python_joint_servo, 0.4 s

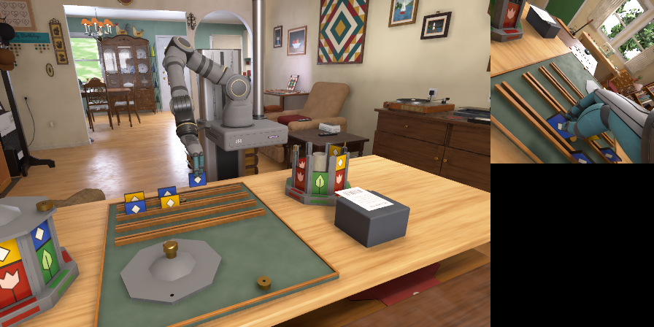R joints 101 55 62 114 -55 17 -10, 408 -271 83, 0 0 -100, 100 -3 0, 0, tips 12 33 104, 17 46 106, 3 46 105. Torso joints 582. Base. Camera 1210 -458 381, -87 37 -32, 40 92 -2
arm.servo_j([1.769, 0.956, 1.077, 1.988, -0.968, 0.297, -0.175])
arm.gripper.move(0.000)
arm.move_thumb(0.012, 0.033, 0.104)
arm.move_index(0.017, 0.046, 0.106)
arm.move_middle(0.003, 0.046, 0.105)
torso.move(0.582)
base.move(0.000, 0.000, 0.000)

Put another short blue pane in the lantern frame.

arm.servo_j([1.602, 0.603, 1.083, 2.098, -0.854, 0.224, 0.172])
arm.move_thumb(0.014, 0.045, 0.100)
arm.move_index(0.017, 0.038, 0.102)
arm.move_middle(0.004, 0.043, 0.104)
